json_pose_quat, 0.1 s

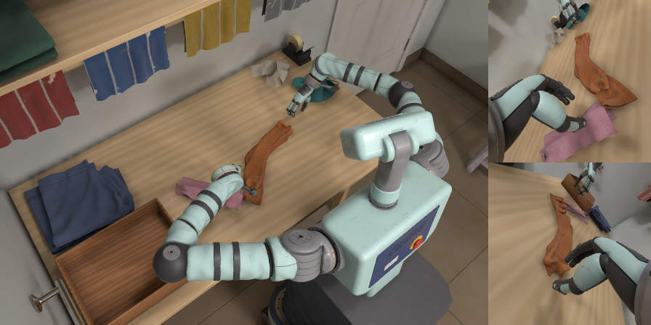R 579 -221 877, 1 8 -100, 0 100 8, 37, tips 13 14 105, 18 64 105, 4 64 105. L 445 170 907, 0 0 -100, -74 67 0, 37, tips 13 -14 104, 18 -64 105, 3 -64 105. Base. Camera -114 575 2052, 44 -35 -83, -60 -80 2
{"right": {"position": [0.579, -0.221, 0.877], "rotation": [0.004, 0.001, 0.999, 0.042], "gripper": 0.037, "thumb": [0.013, 0.014, 0.105], "index": [0.018, 0.064, 0.105], "middle": [0.004, 0.064, 0.105]}, "left": {"position": [0.445, 0.170, 0.907], "rotation": [0.000, -0.408, 0.913, 0.000], "gripper": 0.037, "thumb": [0.013, -0.014, 0.104], "index": [0.018, -0.064, 0.105], "middle": [0.003, -0.064, 0.105]}, "base": [0.000, 0.000, 0.000]}

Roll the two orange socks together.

{"right": {"position": [0.579, -0.212, 0.876], "rotation": [0.005, -0.004, 0.999, 0.038], "gripper": 0.045, "thumb": [0.013, 0.008, 0.105], "index": [0.018, 0.070, 0.105], "middle": [0.004, 0.070, 0.105]}, "left": {"index": [0.017, -0.064, 0.105]}}
